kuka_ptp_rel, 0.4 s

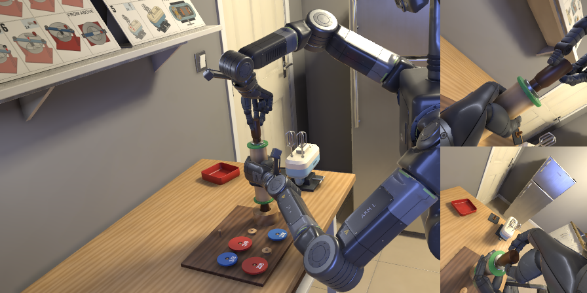R joints 126 8 -121 74 116 -114 155, 472 -130 345, 0 0 -100, -25 -97 0, 25, tips 15 26 124, 23 67 125, 6 65 125, -10 43 56, -22 42 51. L joints 44 17 -67 95 -7 -13 143, 470 -167 217, -5 -100 0, -100 5 0, 5, tips 15 -31 122, 21 -57 123, 4 -45 119, -12 -52 119, -28 -81 110. Torso joints 341. Base. Camera 196 1092 751, 29 -89 -35, -96 -26 -12

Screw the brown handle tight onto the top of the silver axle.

R: PTP_REL {A1 4.32, A2 9.52, A3 3.89, A4 20.33, A5 -17.54, A6 14.21, A7 -27.39}
R: GRIP(28.4)
R: SET_thumb({thumb_x 0.0, thumb_y -2.1, thumb_z 0.2})
R: SET_index({index_x 0.1, index_y 1.7, index_z -0.2})
R: SET_middle({middle_x 0.0, middle_y 1.5, middle_z 0.2})
L: PTP_REL {A1 0.12, A2 0.00, A3 -0.04, A4 0.01, A5 0.09, A6 -0.06, A7 0.02}
L: GRIP(0.0)
